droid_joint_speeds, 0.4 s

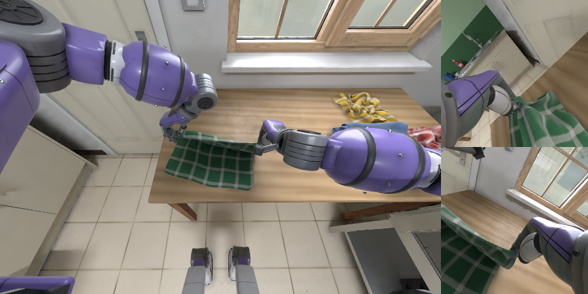R joints 71 58 -81 136 13 -77 90, 425 -139 929, 17 11 -98, 98 -8 16, 0, tips 6 50 119, 18 45 122, 4 58 127, -13 48 122. L joints 116 18 -124 93 83 -96 155, 464 158 916, -11 6 -99, -13 -99 -4, 0, tips 19 -48 121, 16 -57 126, 4 -49 123, -12 -49 122. Torso joints 475. Base. Head 0 57. Camera 134 0 1350, 54 0 -84, 0 -100 0

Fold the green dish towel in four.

[-0.25, -0.09, -0.11, 0.10, -0.32, -0.23, 0.17, 1.00, 0.000, 0.000, 0.000, 0.000, 0.000, 0.000, 0.000, 0.000, 0.000, 0.000, 0.000, 0.000, -0.08, 0.10, -0.07, 0.30, -0.18, 0.09, 0.27, 1.00, 0.000, 0.000, 0.000, 0.000, 0.000, 0.000, 0.000, 0.000, 0.000, 0.000, 0.000, 0.000, 0.000, 0.000, 0.000, 0.000, 0.00, 0.00]
